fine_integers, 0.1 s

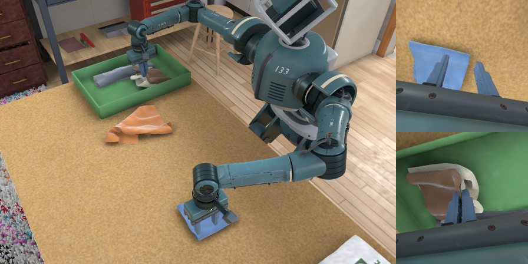R 384 -478 81, -5 0 -100, 100 7 -5, 4. L 552 304 91, -3 0 -100, 100 0 -3, 46. Base. Camera 871 787 999, -37 -62 -69, -86 51 1
38429,-47753,8095,-21163,-22767,519,369,55217,30436,9148,-22061,-22038,387,4600,0,0,0

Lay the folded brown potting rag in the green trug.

39168,-47735,6457,-20567,-22116,1875,374,55246,30407,9109,-22058,-22035,395,4600,3,11,3
